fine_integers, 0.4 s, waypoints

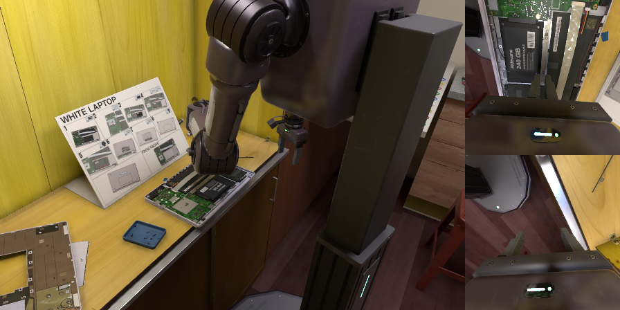R 295 -275 817, 0 1 -100, 97 -23 0, 76. L 419 -12 809, 0 1 -100, 97 22 0, 9. Base. Camera -332 648 1501, 59 -60 -54, -69 -72 5
29484,-27450,81720,-24599,-19496,-81,7572,41906,-1224,80881,-19560,-24531,-138,874,0,0,0

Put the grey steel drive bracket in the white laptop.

29479,-27433,81720,-24611,-19505,-57,7572,41816,-1545,80035,-19543,-24616,-84,832,1,2,0
